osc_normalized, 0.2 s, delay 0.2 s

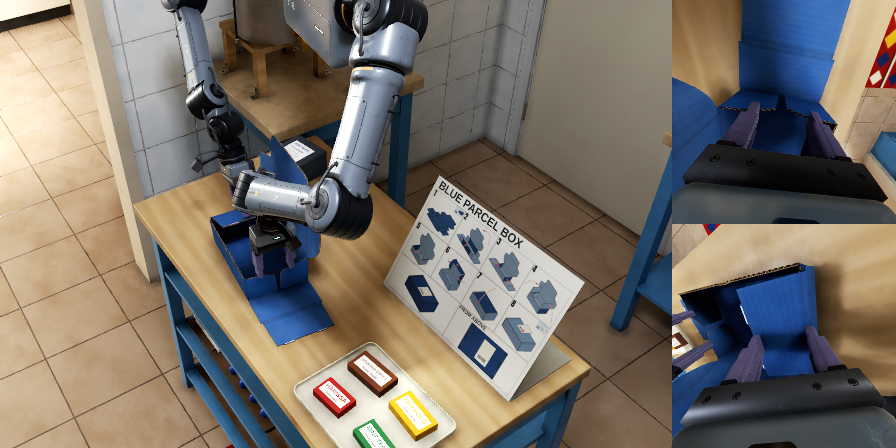R 229 -104 103, 0 37 -93, -1 -93 -37, 60. L 236 108 86, 1 0 -100, 100 -1 1, 66. Base. Camera 659 1280 1282, -34 -68 -65, -89 45 0

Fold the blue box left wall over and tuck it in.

[0.000, 0.000, 0.000, 0.000, 0.000, 0.000, -0.16, 0.000, 0.000, 0.000, 0.000, 0.000, 0.000, -0.40, 0.000, 0.000, 0.000]
